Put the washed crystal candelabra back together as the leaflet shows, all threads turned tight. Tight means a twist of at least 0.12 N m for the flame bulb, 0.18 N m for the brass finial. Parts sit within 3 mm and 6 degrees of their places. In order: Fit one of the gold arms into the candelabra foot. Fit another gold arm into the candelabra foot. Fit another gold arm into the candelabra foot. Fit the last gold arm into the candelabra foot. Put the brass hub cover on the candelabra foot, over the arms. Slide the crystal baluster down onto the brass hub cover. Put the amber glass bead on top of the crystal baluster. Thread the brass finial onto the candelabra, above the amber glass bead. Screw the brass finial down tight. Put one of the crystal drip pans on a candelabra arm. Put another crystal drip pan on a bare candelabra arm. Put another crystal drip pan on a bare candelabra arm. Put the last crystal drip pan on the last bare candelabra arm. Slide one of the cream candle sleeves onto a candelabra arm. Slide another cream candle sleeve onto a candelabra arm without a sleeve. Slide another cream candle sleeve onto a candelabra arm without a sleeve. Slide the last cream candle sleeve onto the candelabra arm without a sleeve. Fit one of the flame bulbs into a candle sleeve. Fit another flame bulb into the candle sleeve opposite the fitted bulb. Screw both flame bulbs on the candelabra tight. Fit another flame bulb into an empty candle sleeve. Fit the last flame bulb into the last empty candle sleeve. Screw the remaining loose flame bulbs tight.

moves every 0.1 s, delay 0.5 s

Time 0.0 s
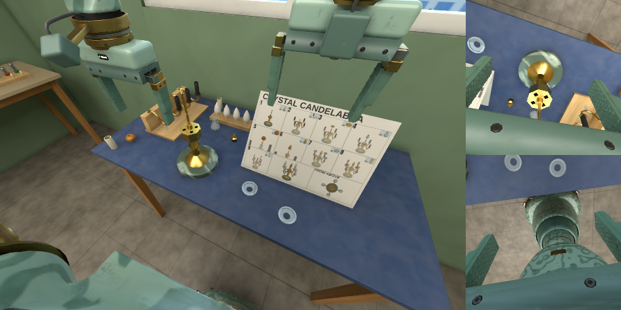C548 R531536311500600500593500464110e588491267 L456550327500600500406500535110e391499296 E521548

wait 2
R500500499 L501500501501499499500
L503501504502498498500
L505501507503496497500
R500499500 L507501510505494495500
L509501513506493493500e498502499
L511501517507492492500
L513500520509491491500
L516499523511491489500e497506501
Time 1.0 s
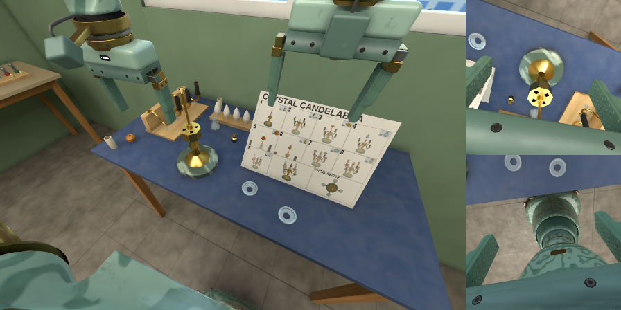C548 R531536311500600500593500464110e588491267 L457550328501600501406501533110e391499296 E521548

L517497527512490486500e496507500
L518494530513490484500e495508500
L520490532514491482500e495509501
L522486533516492481500e495509501
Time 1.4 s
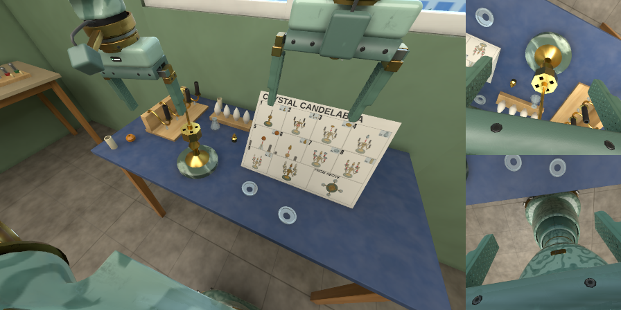C548 R531536311500600500593500464110e588491267 L461551335510599511403508523110e390500297 E521548

L522481534517493479500e494510500
L523475533518495477500e493511499
L523470529518498476500e494512500
L523466524519501475500e493513499
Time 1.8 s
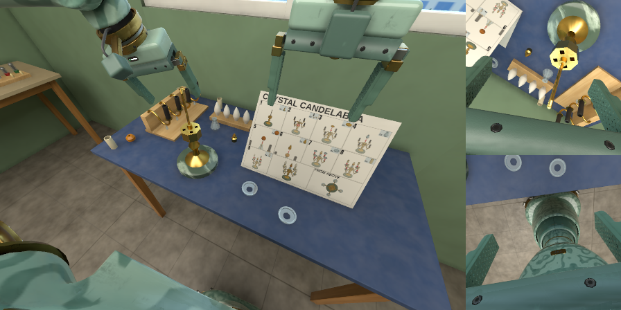C548 R531536311500600500593500464110e588491267 L468550346526592530404524512110e389502297 E521548

L523461518519504474500e493513499
L523458511520507474500e493513499
L521458501519511475500e493514499
L520459490519515477500e493515499
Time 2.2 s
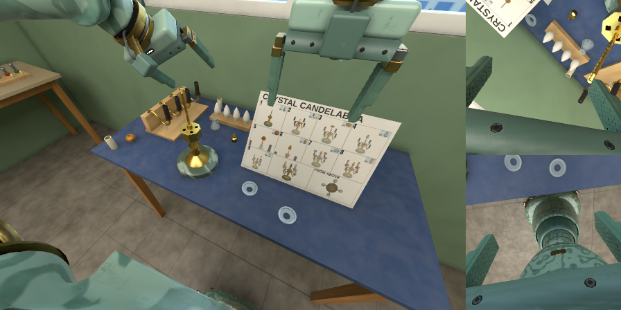C548 R531536312500600500593500464110e588491267 L477541360547571553414549512110e388505298 E521548

L518461479518519479500e493514498
L516467467517523482500
L513475458517526486500e494514498
L510483455519526492500e495512499
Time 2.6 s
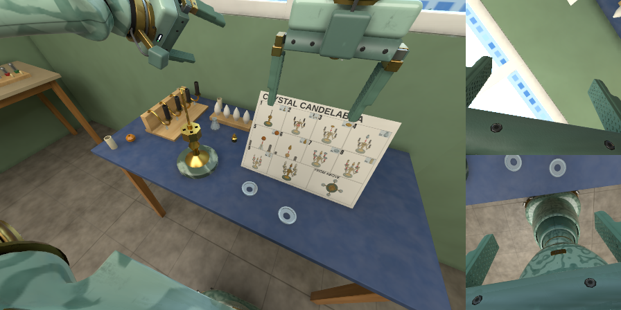C548 R531536311500600500593500464110e588491267 L487526368570534563437570533110e386510298 E521548

L508492457525522502500e498505499
L507497463532517508500e500500500
L506502467536515512500e501499501
L505510469534515514500e503496502
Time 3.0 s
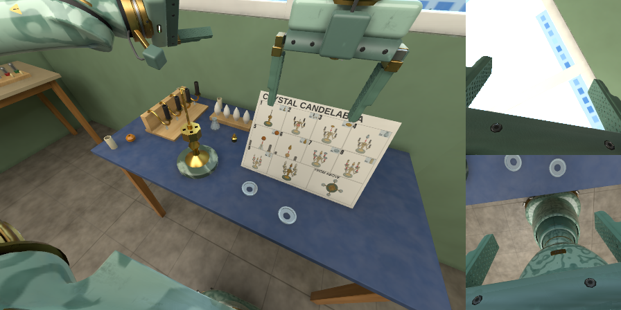C548 R531536311499600500593500464110e588491267 L494511358590498543471571564110e383515297 E521548

L503519468528518517500e503496503
L499528467522521520500e506494505
L493536471517521524500e506495506
L487540478514519526500e507493506
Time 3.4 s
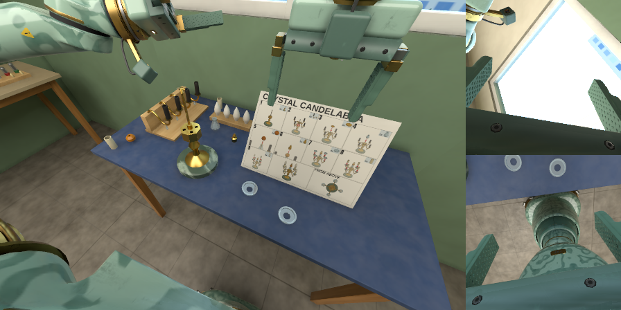C548 R531536311499600500593500464110e588491267 L498508341599492513491539592110e382518297 E521548

L480543486512516529500e507493506
L475541494510512530500e506493505
L471539502509508530500e506494505
L467535508509504530500e506495505
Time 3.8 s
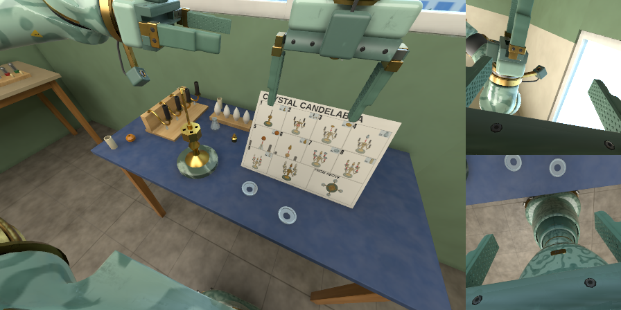C548 R531536311499600500593500464110e588491267 L498517329598517487512503599110e383516298 E521548

L466529511508501529500e506495505
L465524514507498529500e507493505
L466518516506496527500e507495506
L467513517505494525500e507496506
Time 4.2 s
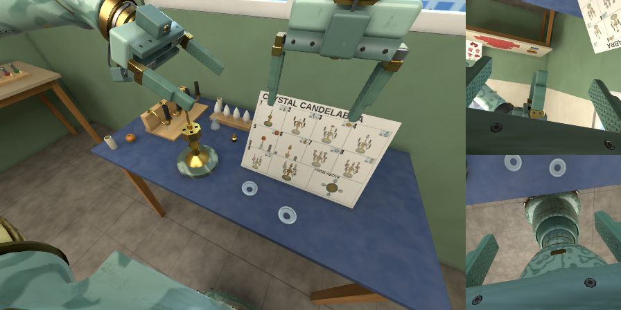C548 R531536311499600500593500464110e588491267 L489535324578557474533496594110e386514300 E521548

L469508516505492522500e506497505
L472505515505491520500e505497504
L474502514505491518500e505495503
L478500512504491515500e504497503
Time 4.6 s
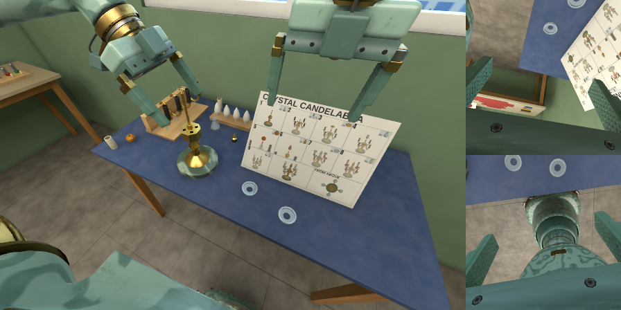C548 R531536312500600500593500464110e588491267 L475547329549585481534501594110e388513302 E521548

L481498509504492513500e504497503
L484498508503492511500e504498503
L487498507503493509500e503498502
L490498505502494507500e502499502
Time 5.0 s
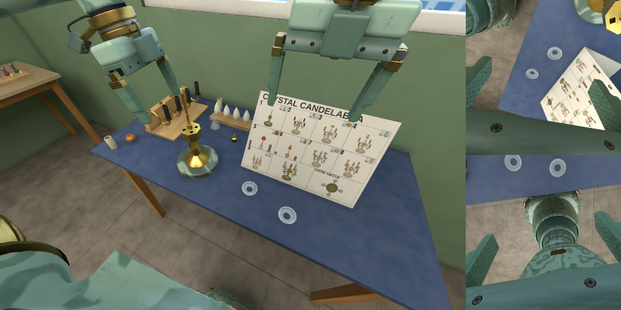C548 R531536311500600500593500464110e588491267 L462550336523597491522503597110e390512303 E521548

L493497503502495505500
L495498501501497503500
hold
L499500500500500501500
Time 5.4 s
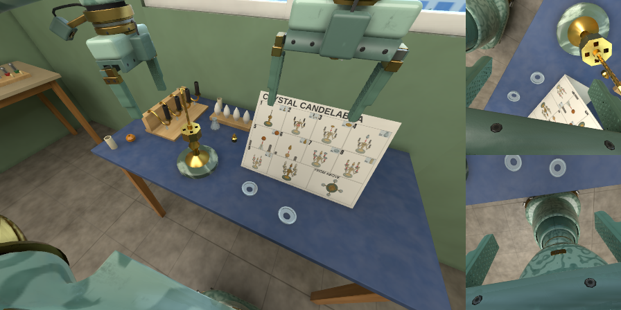C548 R531536311500600500593500464110e588491267 L454549340507600498510502599110e391511304 E521548

hold
hold
hold
hold
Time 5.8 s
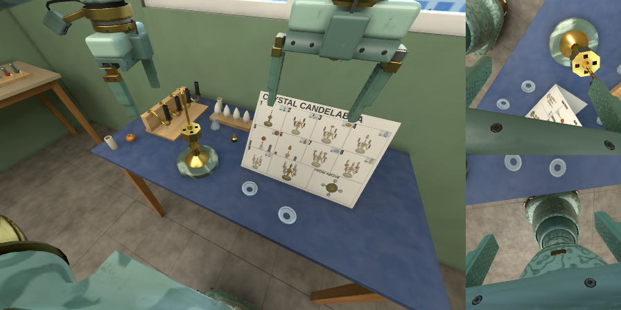C548 R531536312500600500593500464110e588491267 L452549341501600500504500600110e392510305 E521548

hold
L500499499
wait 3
B501503498
B503510494
B505519490
B507527485
B510535480
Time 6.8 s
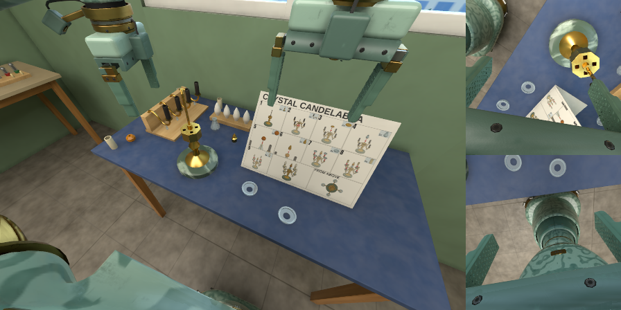C548 R531536312499600500593500464110e588491267 L452549341500600500504500600110e392510305 E521548

B512543476
B514549473
B516554470
B517559467
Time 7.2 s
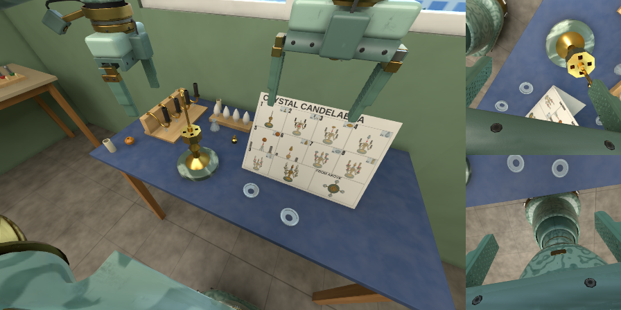C548 R531536312499600500593501464110e589491267 L452549341500600500504500600110e392510304 E521548

B518562465
B519564464
B519565463
B519564464
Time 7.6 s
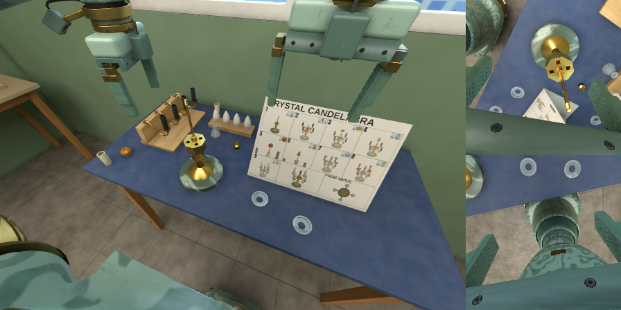C548 R531536312499600500593500464110e590491267 L452549341500600500504500600110e393510302 E521548

B519564464
B517560467
B516556469
B515551472
